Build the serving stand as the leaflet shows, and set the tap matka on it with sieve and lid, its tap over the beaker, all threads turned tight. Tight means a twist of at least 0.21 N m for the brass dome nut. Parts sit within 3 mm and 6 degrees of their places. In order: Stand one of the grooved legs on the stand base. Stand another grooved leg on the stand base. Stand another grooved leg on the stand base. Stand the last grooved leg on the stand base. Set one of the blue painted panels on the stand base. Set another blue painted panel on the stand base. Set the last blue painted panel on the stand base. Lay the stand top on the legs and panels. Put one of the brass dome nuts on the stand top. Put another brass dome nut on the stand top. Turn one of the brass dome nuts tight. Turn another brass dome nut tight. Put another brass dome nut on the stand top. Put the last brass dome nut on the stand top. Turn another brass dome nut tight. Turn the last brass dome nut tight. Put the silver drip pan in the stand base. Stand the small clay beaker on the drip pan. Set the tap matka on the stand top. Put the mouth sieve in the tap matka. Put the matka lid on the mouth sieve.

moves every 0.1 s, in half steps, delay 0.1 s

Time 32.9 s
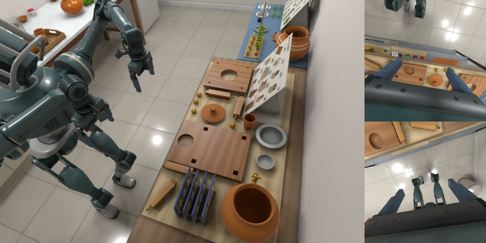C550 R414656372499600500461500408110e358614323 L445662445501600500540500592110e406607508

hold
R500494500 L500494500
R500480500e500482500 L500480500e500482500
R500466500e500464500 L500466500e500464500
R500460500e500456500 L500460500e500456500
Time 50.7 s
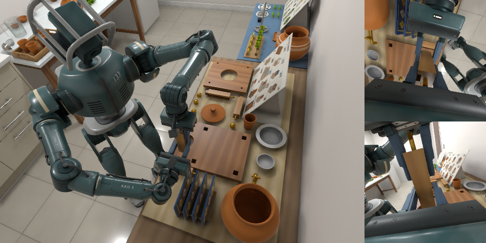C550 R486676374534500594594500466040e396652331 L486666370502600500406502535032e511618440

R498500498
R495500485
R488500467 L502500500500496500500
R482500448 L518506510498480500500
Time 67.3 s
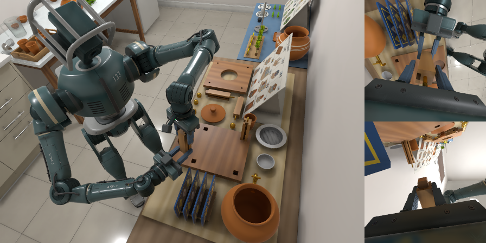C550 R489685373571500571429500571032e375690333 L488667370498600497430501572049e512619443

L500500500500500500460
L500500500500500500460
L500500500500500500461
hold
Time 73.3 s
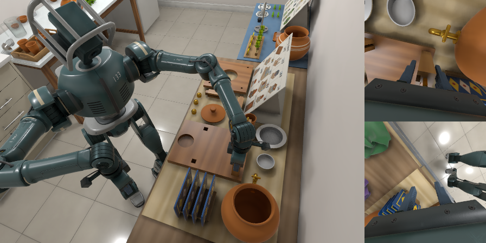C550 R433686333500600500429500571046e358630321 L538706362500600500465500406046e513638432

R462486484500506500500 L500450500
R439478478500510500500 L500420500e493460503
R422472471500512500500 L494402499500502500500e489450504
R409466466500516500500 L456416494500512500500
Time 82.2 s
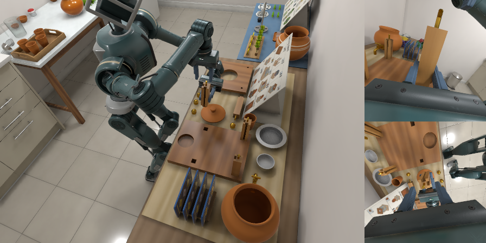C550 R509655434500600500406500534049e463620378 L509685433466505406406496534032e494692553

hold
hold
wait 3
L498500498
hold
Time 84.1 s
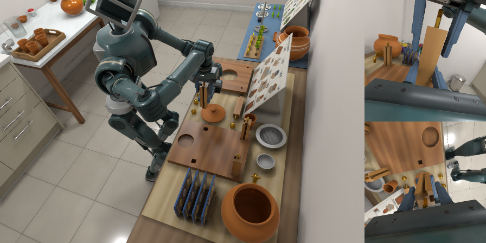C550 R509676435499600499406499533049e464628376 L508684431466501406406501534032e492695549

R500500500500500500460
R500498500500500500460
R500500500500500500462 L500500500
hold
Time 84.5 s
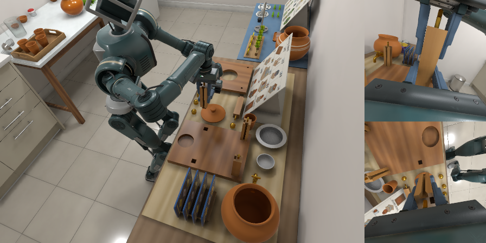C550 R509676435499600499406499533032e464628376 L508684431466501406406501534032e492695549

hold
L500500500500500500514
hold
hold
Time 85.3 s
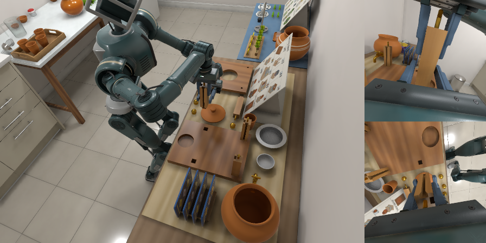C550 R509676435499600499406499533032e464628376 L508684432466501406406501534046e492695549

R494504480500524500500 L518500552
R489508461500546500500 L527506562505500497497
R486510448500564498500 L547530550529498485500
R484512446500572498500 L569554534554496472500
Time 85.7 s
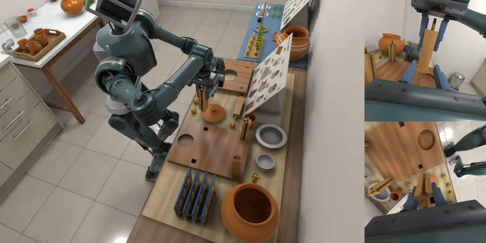C550 R507678429499600500416499555032e461629373 L513685443466505406406501534043e492695557

R486512446500576500500 L576562527568494466500e558388507
R486512448500576502500e460508476 L574560527570492467500
R485510452500578500500e458504477 L572556530570490465500
R486512455498578500500 L570554530570492465500
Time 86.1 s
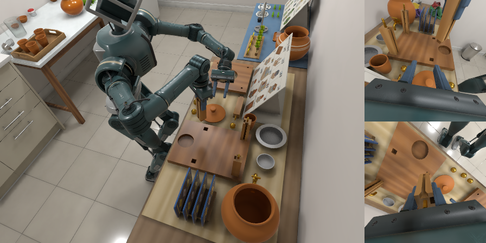C550 R504680418499600500459500591032e451632367 L530698449478556420405508531043e503674559

R486512455498576500500 L571552532570492463500
R488510455500576500500 L571550534570490463500
R486510455500578500500 L574548537568490464500
R486510455500578500500 L574546537564492466500
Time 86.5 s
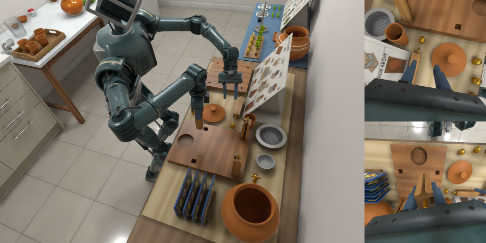C550 R501683408500600500516500599032e443635362 L545709457503591459407518532043e507656548

R488510457500576500500 L563538531550494473500
R488510457500576500500 L545526521536496481500
R488512457500578500500e469508492 L524514511518498489500
R486514455500578500500
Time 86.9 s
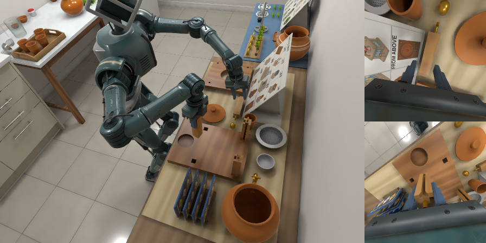C550 R498685398499600500567500574032e436638360 L558715463522597492409523535043e506651531

R486514455500576500500 L498502500500500500500
R486516455500576502500
R487518453500576500500
R486524455498576500500
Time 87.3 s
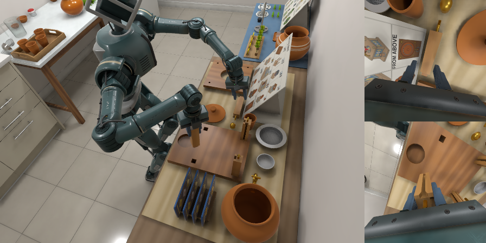C550 R495689388499600500597501525032e428641358 L558716463522597492409524535043e505651530

R486534455498578500500
R490542459500572500500
R493544474500550500500
R498540491500524500500
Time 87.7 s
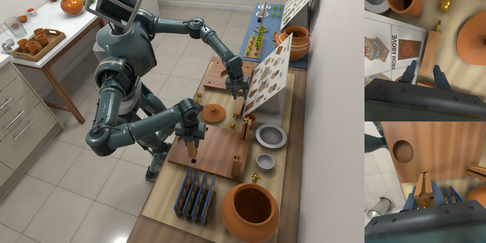C550 R493698379500600500595500469032e421646357 L558716463522597492409524535043e505651530

R500524502
R500508502
hold
hold
R500502500
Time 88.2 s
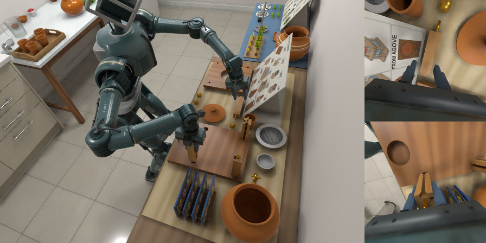C550 R492701379500600500594500466032e421646357 L558716463522597492409524535043e505651530

R500506502
R500510502
R500512502
R500514500
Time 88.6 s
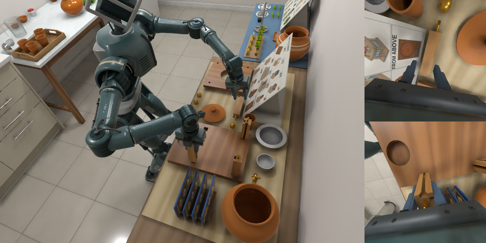C550 R492703379500600500594500466032e421647357 L558716463522597492409524535043e505651530

R500514500
R500516500
R498516500
R498516500
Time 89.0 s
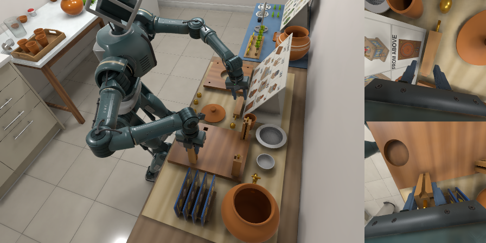C550 R493706379500600500594500466032e421647357 L558716463522597492409524535043e505651530

R500514500
R500508500
hold
hold
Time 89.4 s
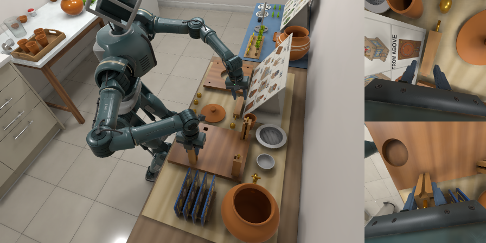C550 R493708379500600500594500466032e421647357 L558716463522597492409524535043e505651530

R498504502 L502522500500500500504
R498500502 L504544501
L502552500
L500546500
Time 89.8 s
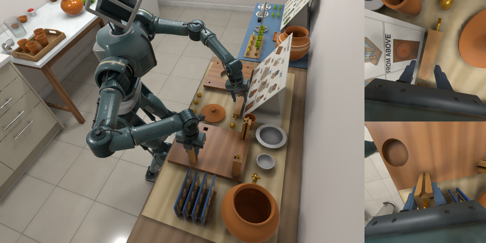C550 R492708379500600499594500466032e421647357 L558722463522597492409524535047e505653529

L500538500
L500530500
L500518500
R500500500502500500514 L500506500500500500460
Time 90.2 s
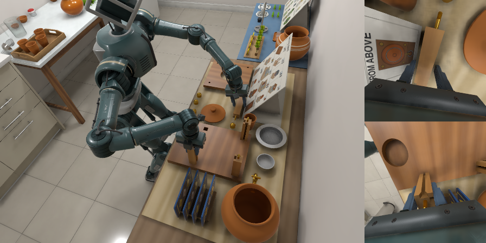C550 R492708379500600499594500466032e421647357 L558730463522597492409524535047e504658527

L500500500502500500460
R500500500 L500498500502500500460
L500500500500500500462
hold
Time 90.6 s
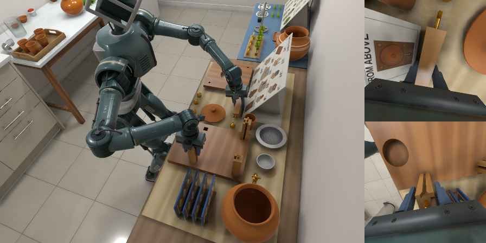C550 R492708379500600500594500466046e421647357 L558729463522597493409523535032e504659527

hold
R500496500
R500478500
R500454500
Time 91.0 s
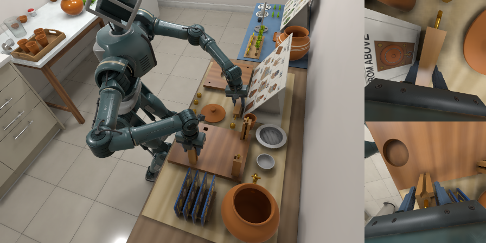C550 R492707379500600500594500466046e421647357 L558729463522597493409523535032e504659527

R502424500
R503402505500496500500 L502498500
R507398526500478502500e524468505 L502476500
R514404552500456502500 L498450500496500501500
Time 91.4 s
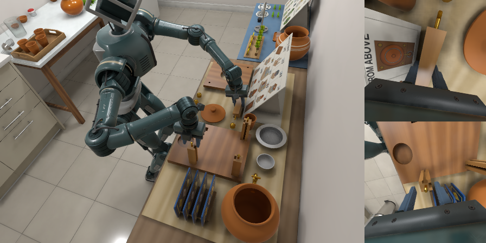C550 R493690380500600500595500469046e421646357 L558729463522597493409523535032e504659527

R522416576500440500500 L484422489482502509500
R527432593500430500503 L464412475466504518500
R529444599500426500500 L445420461452506527500
R531448602500424500500 L430436452443508532500
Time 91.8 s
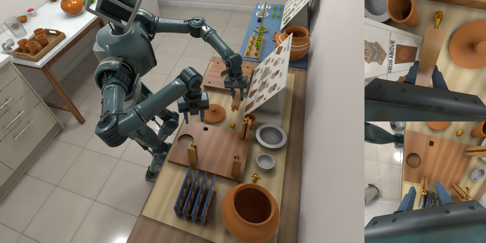C550 R498673397500600500599500515049e433636359 L553713459513596475408521533032e506652535

R531450604500422500500e574448539 L424448449439510533500
R529450603500424500500 L424454449437508532500
R528452597500434500500 L424456449437508532500
R526458587500444500500 L426456451437508532500
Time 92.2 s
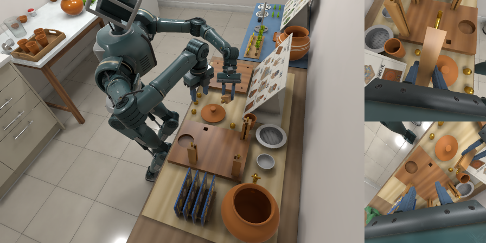C550 R504661419499600499575501566049e449625368 L537702448489576436406513531032e507660548

R520468567500460500500 L426454453437508532500
R514478545500476498500 L425452455439506531500
R508488522502488498500 L423450454439506529500
L425450457442506527500
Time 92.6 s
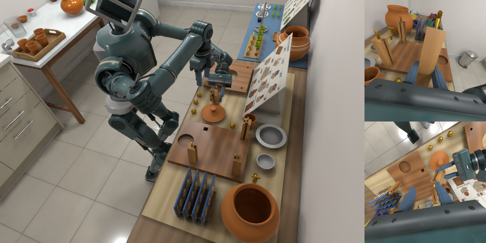C550 R508655433500600499555501584049e460619377 L521692438472535411405505532032e502678554

R500500500 L438460463453506523500
L454470475468504516500
L474484487484502507500
hold
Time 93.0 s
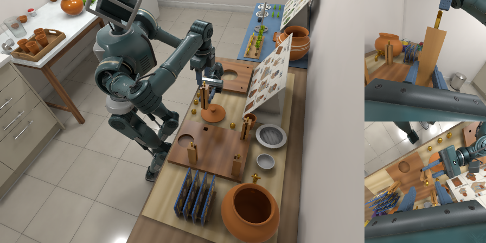C550 R508655433500600500554500584049e461619378 L508684431466502406406501534032e493694549

hold
L500500500500500500500
R500502500500496500500
R500510502500482500500
R499520506498468500500
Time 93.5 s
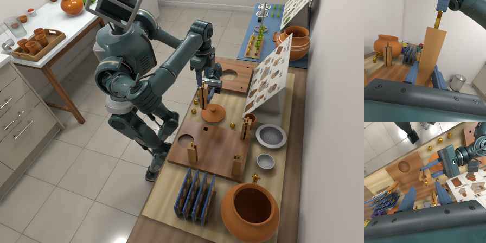C550 R508655433500600500552500585049e461619377 L508684431466501406406502534032e492695549

R499532506498468500500
R499542504500476500500
R500554500500488500500e498518489
R500562498e498516491
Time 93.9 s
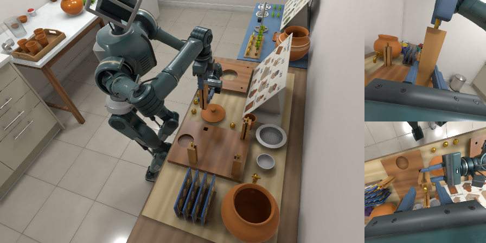C550 R508663434500600499534501594049e462623377 L508684431466501406406502534032e492695549

R500554500e500520492
R500542500e501518494
R500532500
R500524500
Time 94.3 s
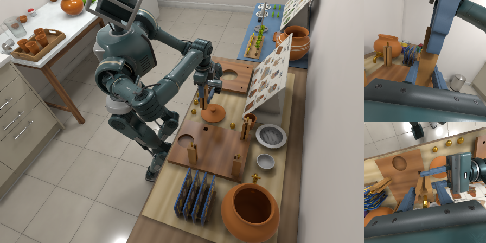C550 R508674434500600499533501594049e462626375 L508684431466501406406502534032e492696549

R500514500
R500504500500500500460
R500500500500500500460
R500500500500500500460
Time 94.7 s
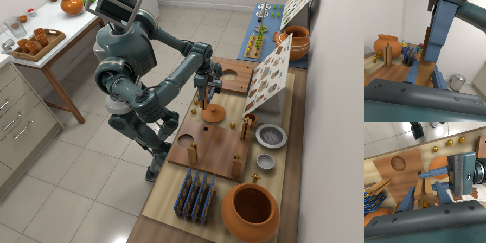C550 R508676434500600499533501594044e462628375 L508684431466501406406502534032e492696549

R500500500500500500461
hold
hold
L500500500500500500514
hold
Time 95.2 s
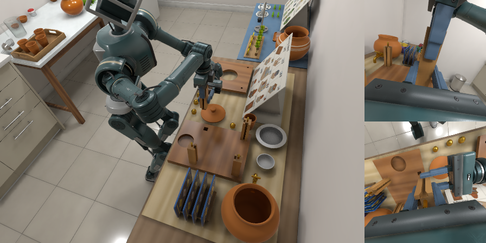C550 R508676434500600499533501594032e462628375 L508684431466501406406502534032e492696549

hold
hold
L502500502
L505500515
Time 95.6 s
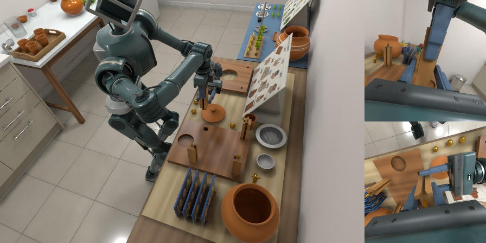C550 R508677434500600499533501594032e462628375 L508684431466501406406502534046e492696549

R500502498500494500500 L512500533
R502516492500470500500 L518500552
R501530484500442500500 L523504568504500499540
R502534480500426500500 L525522590522500492540
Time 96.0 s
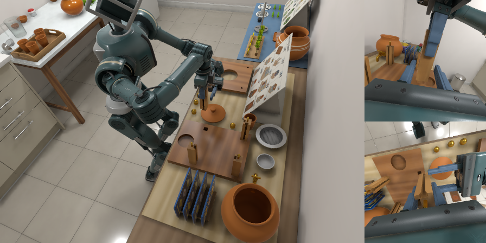C550 R508678433500600499524501597032e462629374 L510684438466501406406502534046e492696554

R502534480500420500500 L523540611542502486540
R501532482500418500500 L523550621555502480540
R501532482500418500500e493516493 L523554625563500478532
R501532482500418502500e493514493 L524554625568500477500
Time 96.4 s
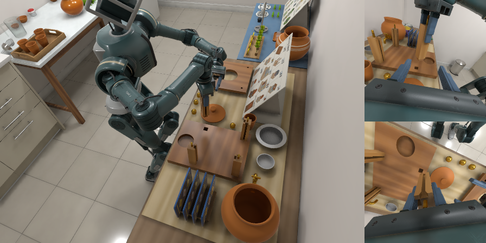C550 R509686429500600499467501594032e460635371 L516691460467529410406502535073e494686573

R500532482500418500500e490518490 L526554629570500475500
R500536482500418500500e490518490 L527554632572500473500
R501540484500422500500 L529550634572500473500
R502542490500444500500 L529548634570502475500
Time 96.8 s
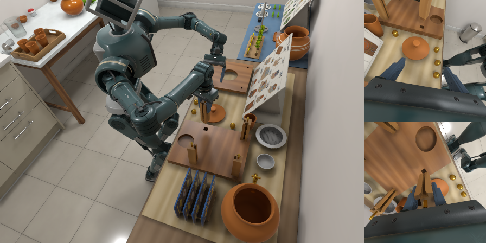C550 R509693425500600500419500559032e458638369 L521703488478574437406501534096e494668587

R501540496500470500500 L529546632568500477500e496452522
R500526500 L528540626561500477500e495464517
L524534615552502482500e493474515
R500498502500500500500 L519526589539500487500
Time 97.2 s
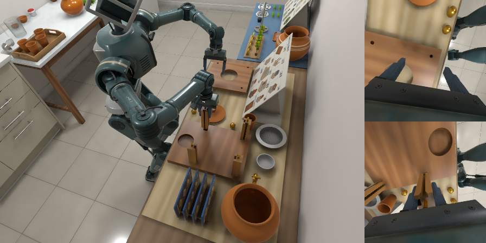C550 R509701423500600500406500534032e458642368 L528712517494598480406501534096e493658593

L512518562524500490500
L506510530511500496500
L500504508504500499500
hold
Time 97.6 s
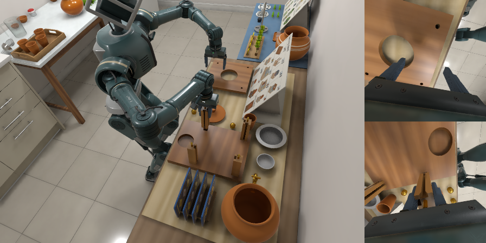C550 R509701424500600500406500534032e458642368 L531716531501600499406501534096e491656595

hold
R500502498
R500504498
R498510498
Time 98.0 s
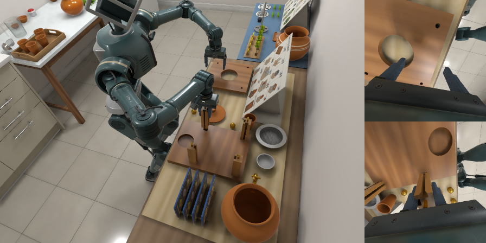C550 R509701424500600500406500534032e458642368 L531716531501600500406501534096e491656595

R498512500
R500514500
R500516500
R500516500
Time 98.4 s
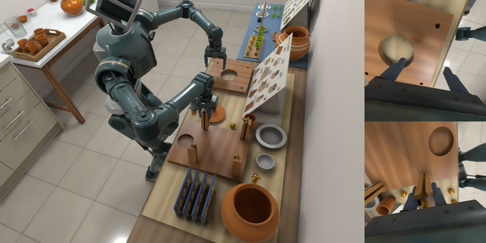C550 R509704423500600500406500534032e458643368 L531716531501600500406501534096e491656595

R500516500
R500516500
R500516500
hold
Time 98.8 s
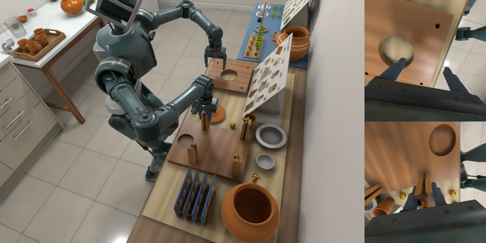C550 R509707423500600500406500534032e458645368 L531716531501600500406501534096e491656595

hold
hold
R500502500
R500500500500500500514
hold
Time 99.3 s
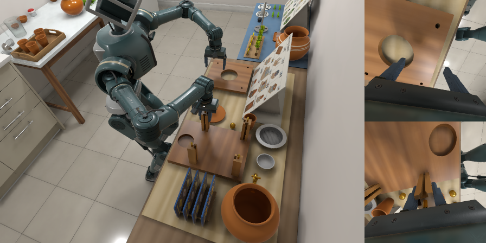C550 R509708423500600500406500534032e458645368 L531716531501600500406501534096e491656595

hold
hold
R500494500
R500474500
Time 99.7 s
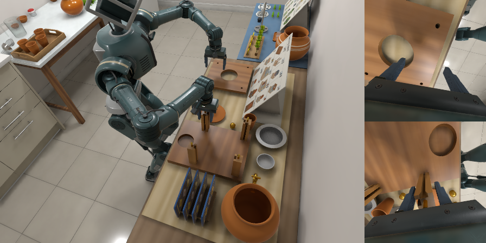C550 R509708423500600500406500534046e458645368 L531716531501600500406501534096e491656595

R500450500
R498420500e496466501
R498396498e495458503
R495390485e484460497
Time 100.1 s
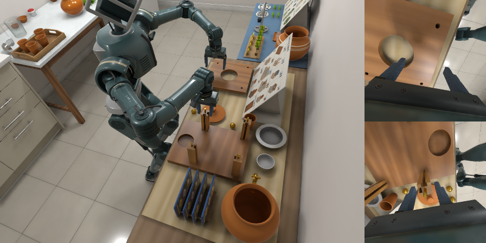C550 R509694423500600500406500534046e457641368 L531716531501600500406501534096e491656595

R487400463e471468490
R476434426
R467468396500500500474
R464492381
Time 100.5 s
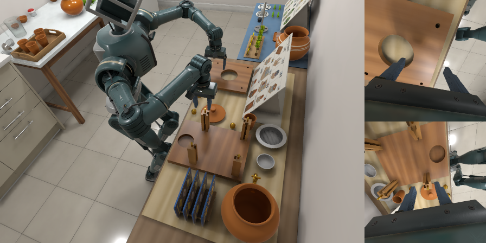C550 R505676412500600500406500534046e450635365 L531716531501600500406501534096e491656595

R463498379
R463500379
R463502379
R462502381
